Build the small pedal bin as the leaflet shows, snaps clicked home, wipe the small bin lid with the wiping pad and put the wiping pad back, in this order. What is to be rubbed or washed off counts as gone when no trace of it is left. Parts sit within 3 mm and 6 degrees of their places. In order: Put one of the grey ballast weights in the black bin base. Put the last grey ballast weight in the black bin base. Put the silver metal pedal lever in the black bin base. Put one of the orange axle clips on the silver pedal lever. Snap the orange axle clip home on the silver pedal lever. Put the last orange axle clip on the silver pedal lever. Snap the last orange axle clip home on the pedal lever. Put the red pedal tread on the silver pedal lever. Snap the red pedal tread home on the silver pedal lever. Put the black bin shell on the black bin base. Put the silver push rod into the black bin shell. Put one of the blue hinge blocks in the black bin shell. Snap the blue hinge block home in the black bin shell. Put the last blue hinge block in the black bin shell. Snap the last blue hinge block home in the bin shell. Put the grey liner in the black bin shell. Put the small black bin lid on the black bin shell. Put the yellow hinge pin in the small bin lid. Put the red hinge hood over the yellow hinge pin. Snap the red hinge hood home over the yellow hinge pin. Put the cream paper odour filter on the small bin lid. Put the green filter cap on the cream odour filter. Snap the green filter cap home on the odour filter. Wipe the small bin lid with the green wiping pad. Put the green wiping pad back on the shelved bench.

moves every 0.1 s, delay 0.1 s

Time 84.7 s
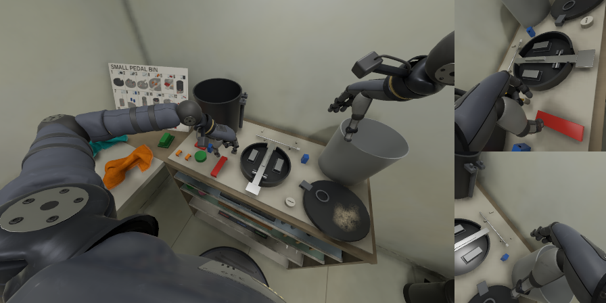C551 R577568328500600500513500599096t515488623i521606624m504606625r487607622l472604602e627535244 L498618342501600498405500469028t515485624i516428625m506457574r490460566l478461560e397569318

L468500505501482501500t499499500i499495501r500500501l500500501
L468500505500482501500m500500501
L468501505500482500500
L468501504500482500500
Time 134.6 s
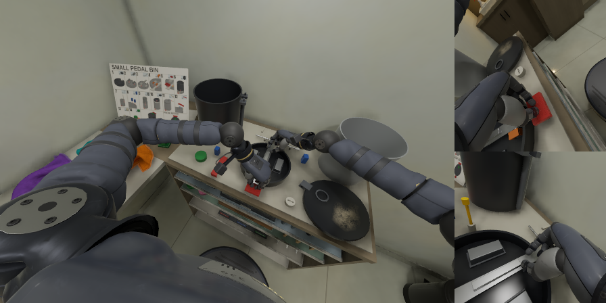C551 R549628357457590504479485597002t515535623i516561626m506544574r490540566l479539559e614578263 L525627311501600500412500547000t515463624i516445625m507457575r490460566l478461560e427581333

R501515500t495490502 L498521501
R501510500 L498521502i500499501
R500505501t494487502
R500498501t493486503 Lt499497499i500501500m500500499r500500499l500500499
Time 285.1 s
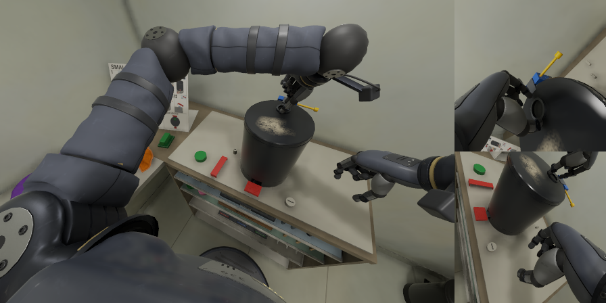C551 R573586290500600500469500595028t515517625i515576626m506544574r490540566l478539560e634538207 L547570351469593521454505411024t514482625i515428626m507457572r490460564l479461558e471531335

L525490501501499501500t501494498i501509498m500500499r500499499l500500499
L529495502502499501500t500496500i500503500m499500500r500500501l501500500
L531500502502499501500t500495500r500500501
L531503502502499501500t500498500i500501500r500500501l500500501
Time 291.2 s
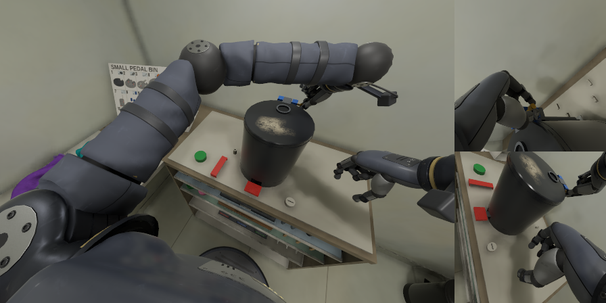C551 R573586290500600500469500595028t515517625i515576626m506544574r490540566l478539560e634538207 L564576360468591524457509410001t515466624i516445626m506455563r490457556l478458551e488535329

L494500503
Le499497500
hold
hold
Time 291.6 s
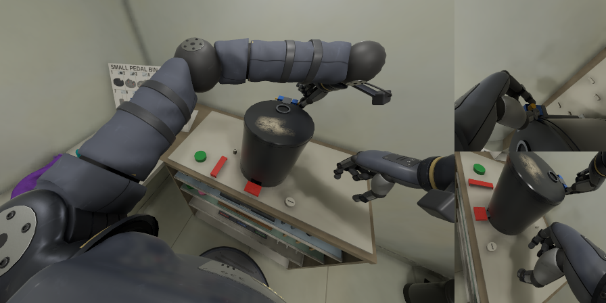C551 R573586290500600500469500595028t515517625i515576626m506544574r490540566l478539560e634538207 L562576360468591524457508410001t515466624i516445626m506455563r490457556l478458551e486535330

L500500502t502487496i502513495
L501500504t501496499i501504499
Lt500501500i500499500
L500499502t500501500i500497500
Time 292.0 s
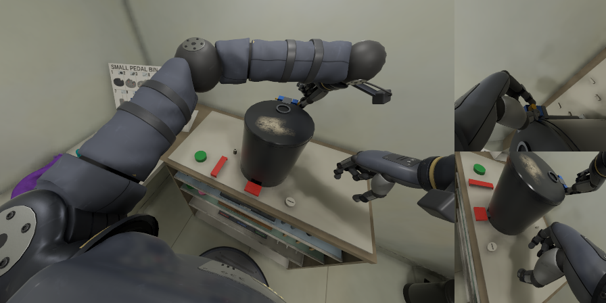C551 R573586290500600500469500595028t515517625i515576626m506544574r490540566l478539560e635538207 L563576361468591524457508410003t516468624i516445626m506455563r490457556l478458551e486535330

L502491501t499502500i499496500
L503483500t499502499i499495500
L504480498t500504499i499491500m500501505r500502504l500502504
L504482497t500503500i499493500m500501504l500501503
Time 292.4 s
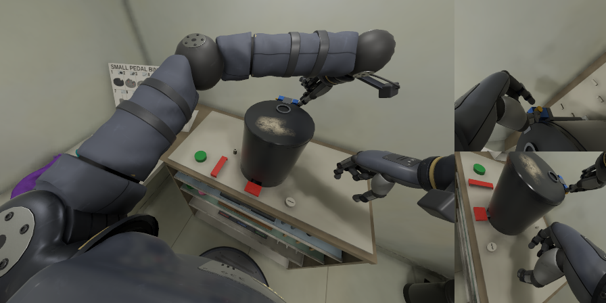C551 R573586290500600500469500595028t515517625i515576626m506544574r490540566l478539560e634538207 L564571361468591524457508410008t515471624i516441625m506455563r490457556l478458551e487533329

L502489498t500501500m500501508r500502507l501502506
Lt500498500l501501503
Lt500498500m500499504r500500503
Lm500500502r500500502l500500502
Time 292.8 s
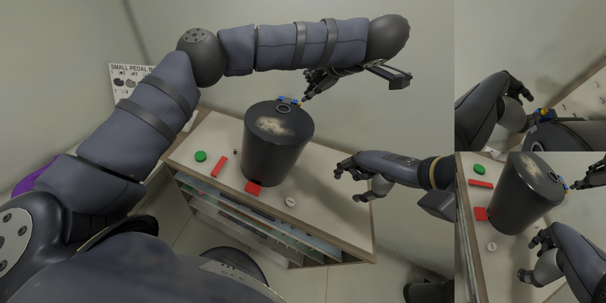C551 R573586290500600500469500595028t515517625i515576626m506544574r490540566l478539560e634538207 L564567360468591524457508410011t515472624i515434626m506457571r490459563l479460556e488531328

L500500500m500500502r500500502
R500495500e500496500 L500496500m500500502r500500502e501493499
R500488500e500488500 L500488500m500500502r500500502l500500502e501486499
R500481500e500481500 L500480500m500500502e501481499
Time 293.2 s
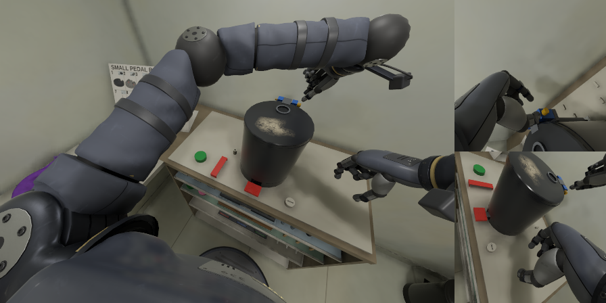C551 R573586290500600500469500595028t515517625i515576626m506544574r490540566l478539560e634539207 L564567360467591524457508410011t515472624i515434626m506457573r490459565l478460558e488531327

R499476499e500479500 L499475499r500501501e501478499
R499476499e500480500 L499476499l501501501e500478499
R500480500e500481500 L500480500e501481500
R500481501e500481500 L500482501e501482500
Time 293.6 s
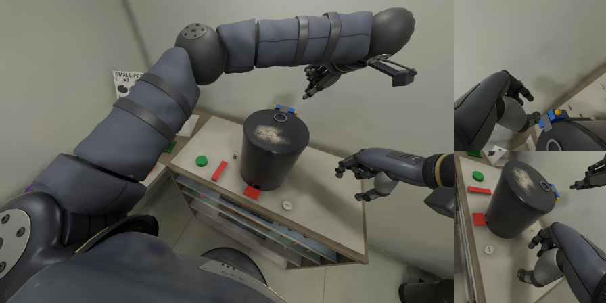C551 R573584290500600500469500595028t515517625i515576626m506544574r490540566l478539560e634539207 L564565360468591524457508410011t515472624i515434626m506457574r490460566l478461560e488530327

R500483500e500482500 L500483500e500482500
R500483500e500482500 L500483500e500482500
R500483500e500482500 L499483500e500482500
R499487500e500484500 L499487499e500485501
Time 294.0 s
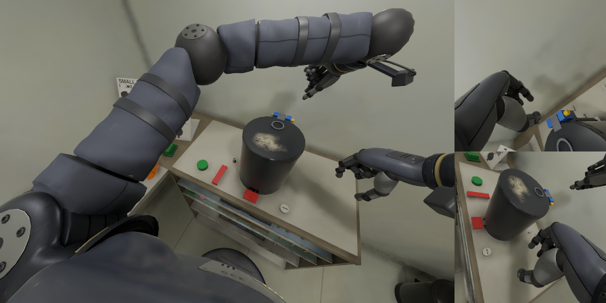C551 R573584290500600500469500595028t515517625i515576626m506544574r490540566l478539560e634538207 L564566360468591524457508410011t515472624i515434626m506457574r490460566l479461560e488529327

R499494500e501490501 L500494500e500491501
R500499500
hold
hold
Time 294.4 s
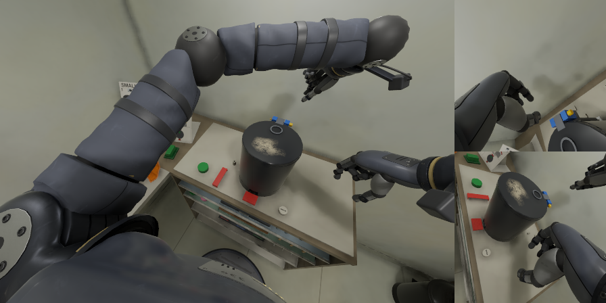C551 R573586290500600500469500595028t515517625i515576626m506544574r490540566l478539560e634538207 L564568361468591524457508410011t515472624i515434626m506457574r490460566l479461560e488530327

hold
R486497507501497498500t500502500i500498500 L484496495499502499500
R472495514502495496500t500506499i501494499m500500499r500500499l501500499 L467494491497504497500
R459494521503493495500t500501500i500499500m501500500r499500500l501500500 L453493491495505496500
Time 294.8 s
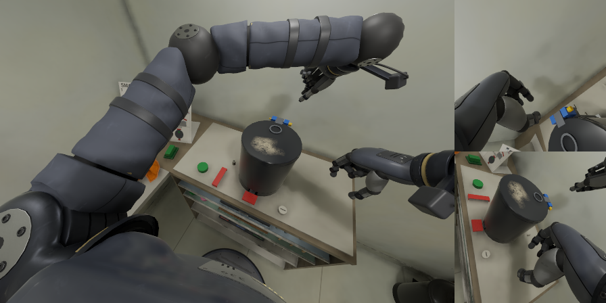C551 R569585293502600501467499594027t515518625i515576626m506544574r490540566l478539560e633537211 L560566359469592524455508411011t515472624i515434626m506457574r490460566l479461560e484530330

R452494525504491494500t499500500i500499500m500500501r499500500e484473557 L445492490494506495500
R451496526504491494500m500500501r500500501e477473560 L444492488494507495500
R453497525505491494500e473478558 L446491486494507495500
R454498523505491495500e467482555 L447491485494507496500
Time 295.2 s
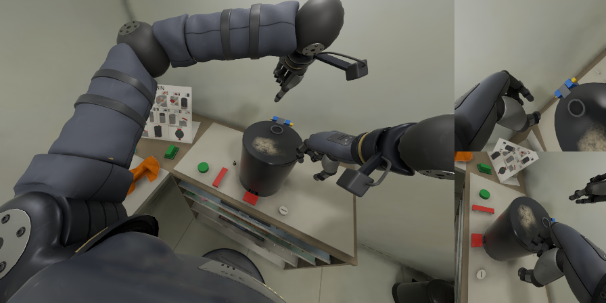C551 R550583303510599507455498589025t515519625i515574626m506544575r490540566l479539560e628526234 L538564354479596519447505415011t515472624i515434626m506457574r490460566l479461560e460530336

R453498523505491495500 L446492486494507496500
R452500524504491494500 L445492487493507495500
R452502525504491494500 L445492487493507495500
R454507525505490494500e458496540 L445492487494507496500e438510479
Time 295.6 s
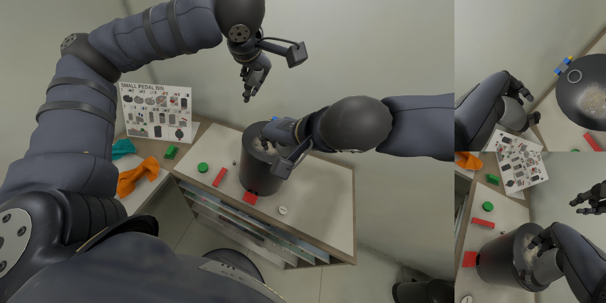C551 R529583315518597515442498582025t515519625i515574626m506544575r490540567l479539560e612519258 L515560348488598512438502421011t515472624i515434626m506457574r490460566l479461560e431534335

R457515522505490493500e458501536 L446492486494507496500
R462526519505490493500e460510534 L447491485494507495500
R468535516506489494500e466518530 L449492487494507495500
R475543513505490494500e472524526 L457494490494506496500
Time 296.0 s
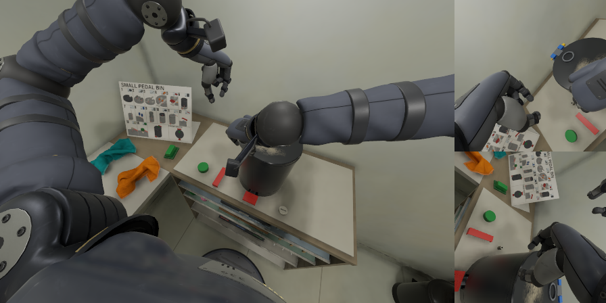C551 R511592325525593526430499572025t515519625i515574626m506544575r490540567l479539560e593520275 L491557341496600505430501428011t515472624i515434626m506457574r490460566l479461560e405540324

R481548510505491494500e476530523 L468495492496504497500
R484550509505490494500 L484497496498502499500
R485550508504490495500e484549518 L496499498
R485550509504491495500e492563514 L501500500
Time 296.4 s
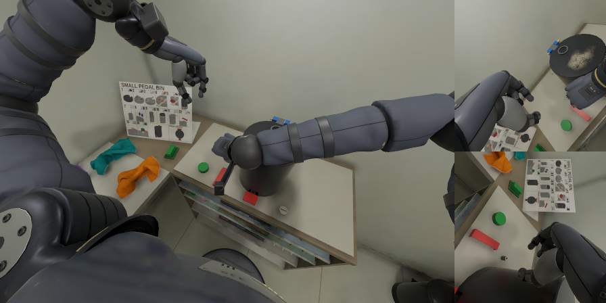C551 R502613330529589536420502560025t515519625i515574626m506544575r490540567l479539560e581532286 L480555339500600501427501432011t515472624i515434626m506457574r490460566l479461560e391544313

R484550509505491494500e492569509 Le501500501
R484550508505491494500e491569502
R484548507504492495500e490566496
R489541505503494496500e494557491
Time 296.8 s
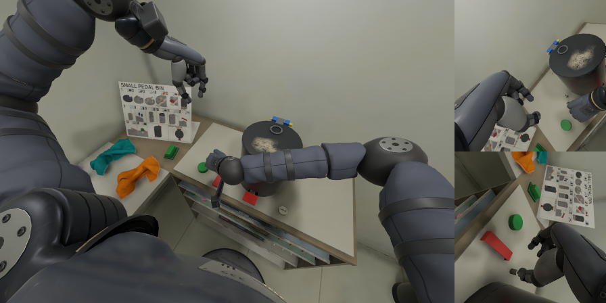C551 R494635334531584545413506549025t515519625i515574626m506544575r490540567l479539560e576561290 L480555339500600500427500432011t515472624i515434626m506457574r490460566l479461560e391544313

R496531502502497498500e498545489
R500517501e501526492
R501506500
hold
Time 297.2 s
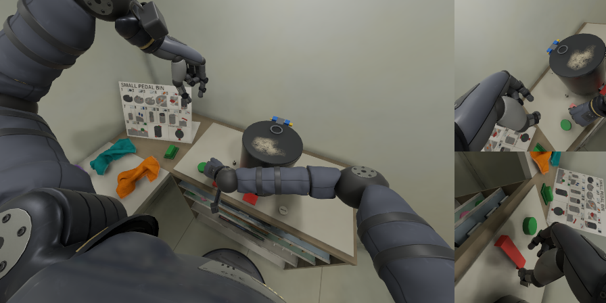C551 R492646336532582548411507546025t515519625i515574626m506544575r490540567l479539560e574580286 L480555339500600500427500432011t515472624i515434626m506457574r490460566l479461560e391544313

hold
R500509500e500512495
R500518500e500523490
R501518500e500523490
